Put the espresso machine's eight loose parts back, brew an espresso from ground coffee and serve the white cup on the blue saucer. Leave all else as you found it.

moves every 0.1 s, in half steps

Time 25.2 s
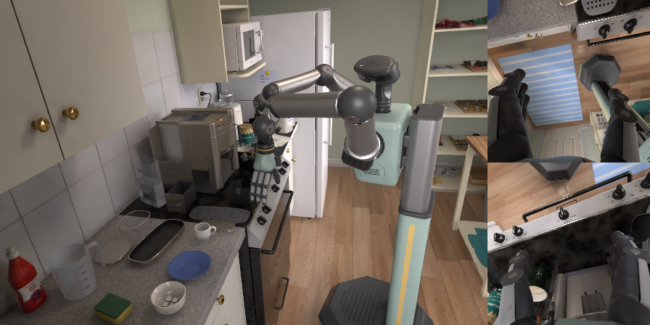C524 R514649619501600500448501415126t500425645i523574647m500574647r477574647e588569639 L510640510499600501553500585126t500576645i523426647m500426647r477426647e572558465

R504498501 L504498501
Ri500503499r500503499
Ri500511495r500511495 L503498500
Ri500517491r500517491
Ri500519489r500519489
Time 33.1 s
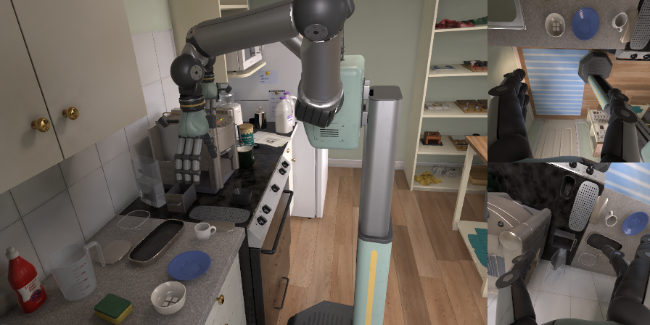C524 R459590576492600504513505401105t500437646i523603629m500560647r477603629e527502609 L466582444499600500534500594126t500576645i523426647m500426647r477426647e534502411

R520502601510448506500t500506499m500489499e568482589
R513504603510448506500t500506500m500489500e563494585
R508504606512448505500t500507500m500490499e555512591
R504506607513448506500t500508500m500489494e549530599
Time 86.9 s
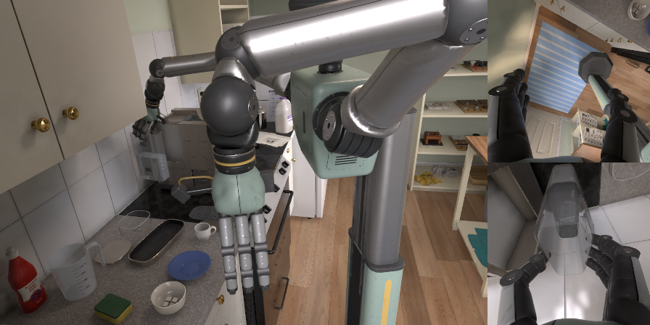C524 R384609596461590519455500411055t500462645i523535647m500535647r477535647e483537590 L493583358499600500494500600126t500576645i523426647m500426647r477426647e566501356

R530426511500484500500e545472537
R530440521501486499500e545480534
R526456528501488499500e537490530
R521474534500492500500e533496529
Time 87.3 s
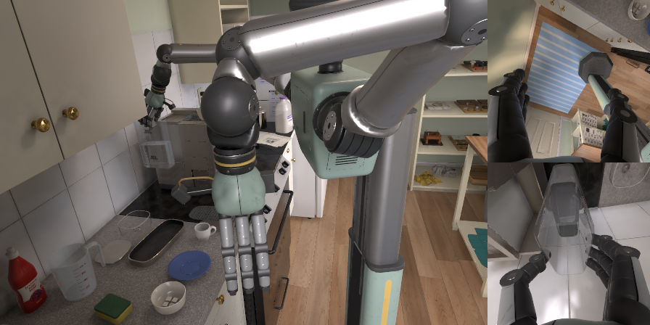C524 R391596602459590515466500406055t500462645i523535647m500535647r477535647e491533596 L493583358499600500494500600126t500576645i523426647m500426647r477426647e566501356

R515488532500496500500e528500525
R508494518e519502517
Re510502509
hold
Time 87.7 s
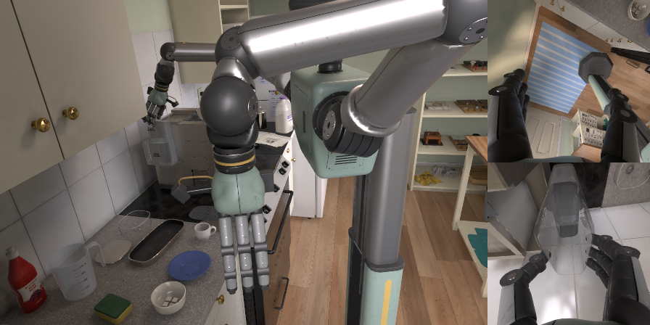C524 R392595606459590514467500406055t500462645i523535647m500535647r477535647e493533599 L493583358499600500494500600126t500576645i523426647m500426647r477426647e566501356

hold
hold
hold
R508496515501500501500
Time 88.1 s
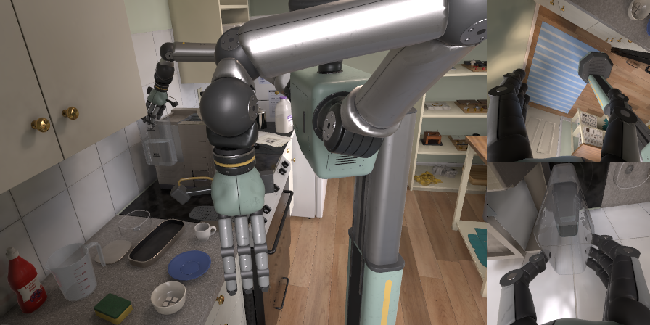C524 R392595606459590514467500406055t500462645i523535647m500535647r477535647e493533599 L493583358499600500494500600126t500576645i523426647m500426647r477426647e566501356

R515498532502500504500
R519500538
R521498537501498501500
R516496536501498501500
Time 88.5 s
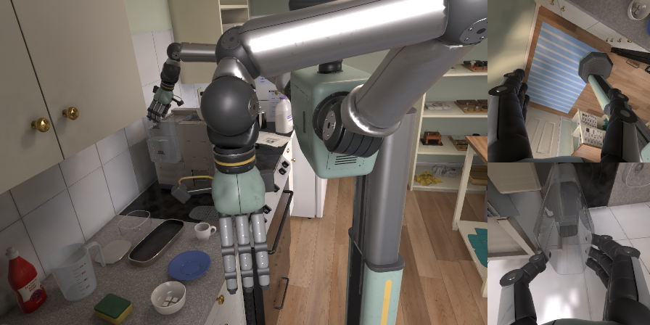C524 R396596616457589514468500405055t500462645i523535647m500535647r477535647e498535603 L493583358499600500494500600126t500576645i523426647m500426647r477426647e566501356

R515496534
R515494534e521502516
R515494537e519502514
R514500536e521508516
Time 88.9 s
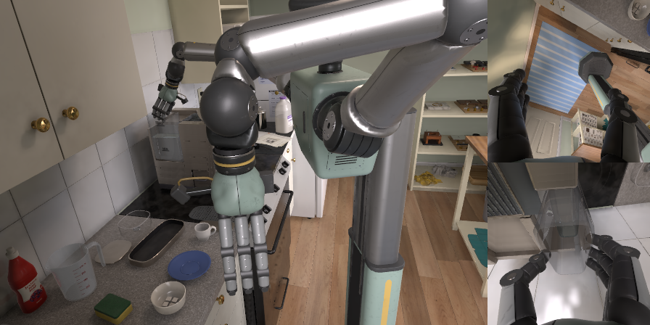C524 R399596625457589514468500405055t500462645i523535647m500535647r477535647e502536606 L493583358499600500494500600126t500576645i523426647m500426647r477426647e566501356

R513508530e521510516
R507520517e515514513
R501528501e511518512
R500520494e510510509
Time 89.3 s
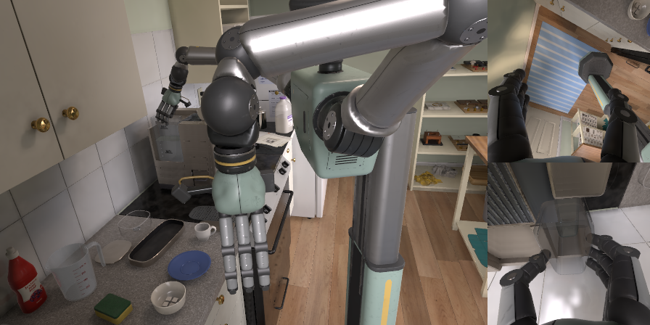C524 R401602629457589514468500405055t500462645i523535647m500535647r477535647e503539608 L493583358499600500494500600126t500576645i523426647m500426647r477426647e566501356

hold
hold
hold
hold
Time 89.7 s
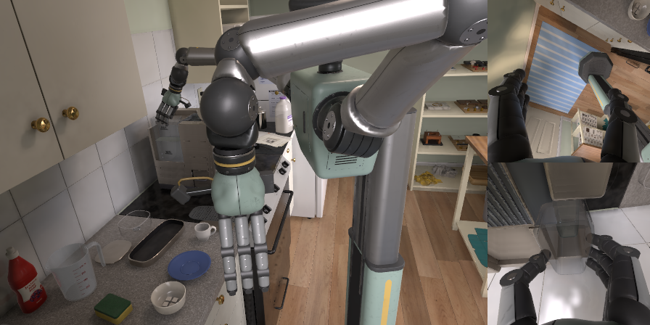C524 R401602628457589514468500405055t500462645i523535647m500535647r477535647e504539608 L493583358499600500494500600126t500576645i523426647m500426647r477426647e566501356

hold
hold
R498494493
hold
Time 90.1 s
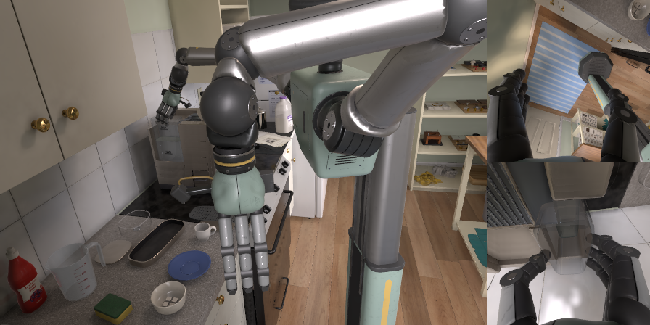C524 R401602628457589514468500405055t500462645i523535647m500535647r477535647e504539608 L493583358499600500494500600126t500576645i523426647m500426647r477426647e566501356

hold
hold
R501494496
R501496496
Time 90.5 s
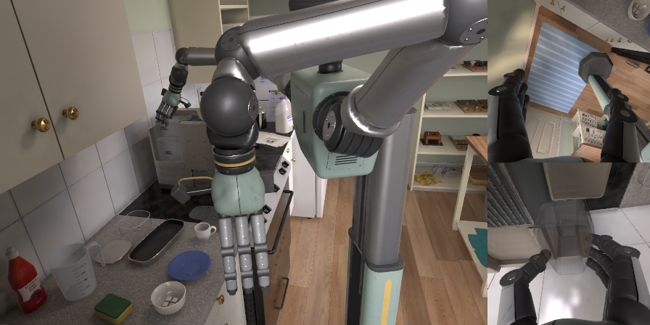C524 R401602628457589514468500405055t500462645i523535647m500535647r477535647e504539608 L493583358499600500494500600126t500576645i523426647m500426647r477426647e566501356

R501502496
R501506496r500481495
R501506496
R500504494
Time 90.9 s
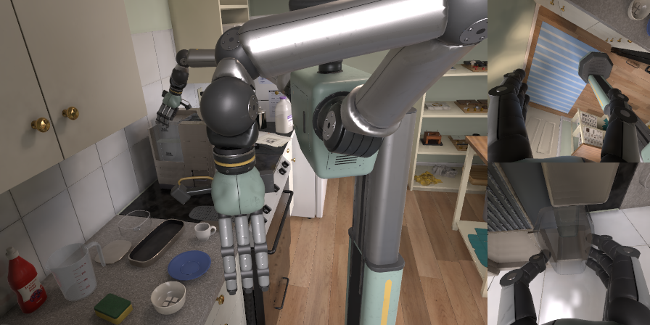C524 R401604628457589514468500405055t500462645i523535647m500535647r477535647e504539609 L493583358499600500494500600126t500576645i523426647m500426647r477426647e566501356

R500506494
R501494496 L500504494
hold
hold
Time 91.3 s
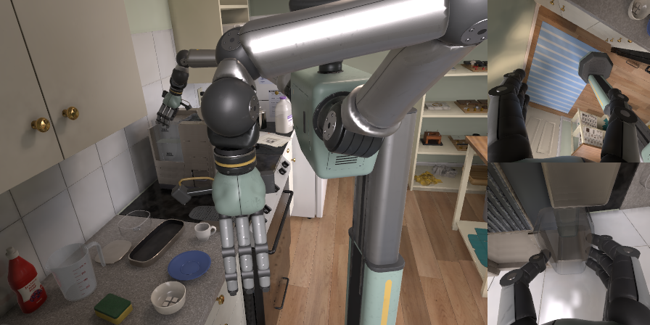C524 R401604628457589515468500405055t500462645i523535647m500535647r477535647e504540609 L493583358499600500494500600126t500576645i523426647m500426647r477426647e566501356

hold
hold
hold
R497494495
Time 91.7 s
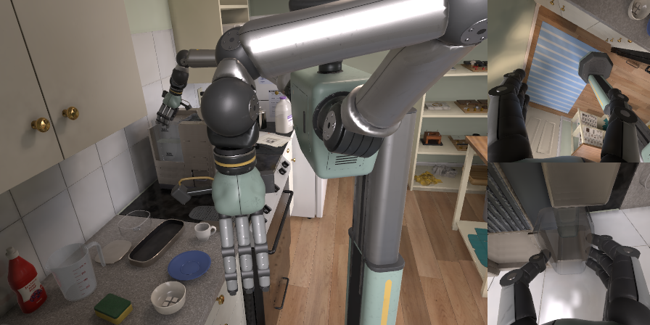C524 R401604628457589514468500405055t500462645i523535647m500535647r477535647e504540609 L493583358499600500494500600126t500576645i523426647m500426647r477426647e566501356

Rt500528492i500484497m500483496r500484496
Rt500522495i500488498m500487497r500488497
Rt500516497i500491499m500490498r500491498
R501496496t500513498i500492499m500491498r500492498
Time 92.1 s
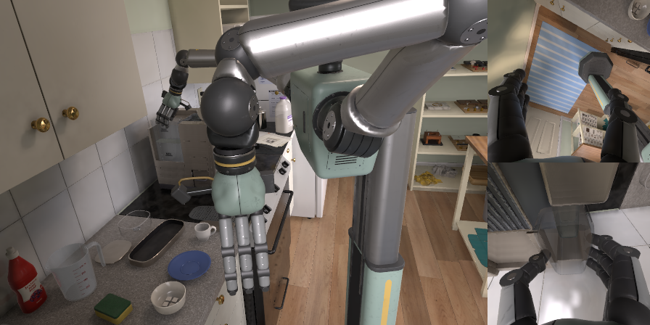C524 R401604628457589514468500405056t500461645i523536647m500536647r477536647e504540608 L493583358499600500494500600126t500576645i523426647m500426647r477426647e566501356

Rt500511499i500493499m500492499r500493499
Rt500510499m500493499r500494499
Rt500509499i500494499r500495499
R498502496t500507499i500496499m500495499r500496499
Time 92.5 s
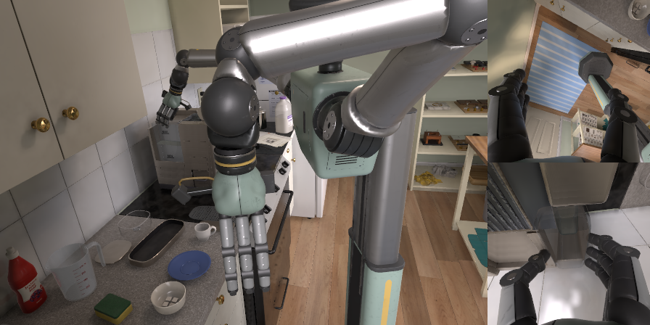C524 R401604628457589515468500405057t500461645i523535647m500535647r477532646e504540609 L493583358499600500494500600126t500576645i523426647m500426647r477426647e566501356

Rt500502500i500499500m500498500r500501500
Rt500499500i500501500m500501500r500504501
Ri500501500r500505501
Rt500499500i500502500m500501500
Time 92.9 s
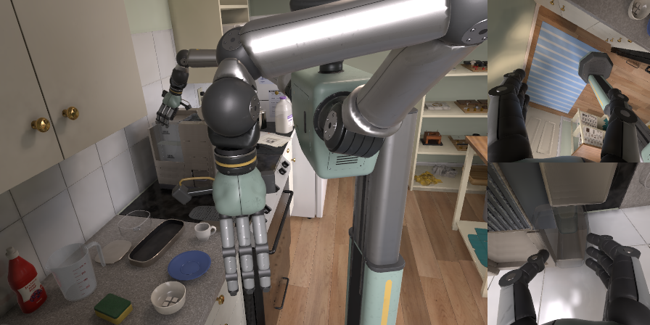C524 R401604628457589515468500405060t500459645i523536647m500536647r477535647e504540609 L493583358499600500494500600126t500576645i523426647m500426647r477426647e566501356

Ri500502500m500502500r500503500
Rt500498500i500504500m500504500r500504500
Rt500494500i500508500m500508500r500508500
Rt500492500i500509500m500508500r500508500
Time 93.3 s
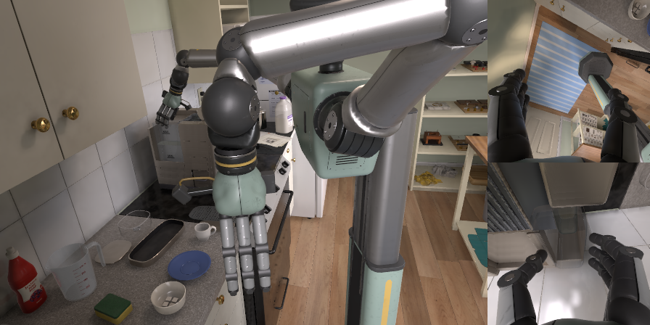C524 R401604628457589515468500405069t500455645i523542647m500542647r477542647e504540609 L493583358499600500494500600126t500576645i523426647m500426647r477426647e566501356

Ri500506500
Rt500498500
Rt500501500
hold
